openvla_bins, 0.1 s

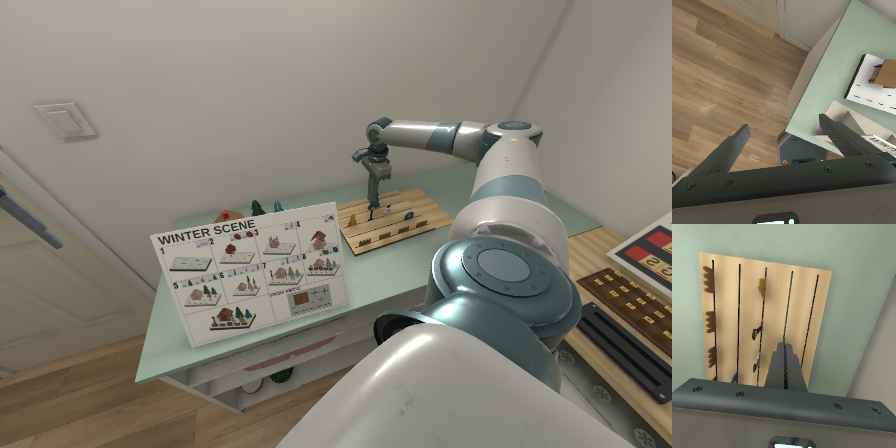R 139 -103 889, 0 71 70, -36 -65 67, 2. L -571 70 385, 0 72 69, 61 -55 57, 128. Base. Head -47 44. Camera 629, 0 -72 -70

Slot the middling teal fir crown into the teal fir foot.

118 122 120 128 137 137 1 128 128 128 128 128 128 255 128 128 128 128 128
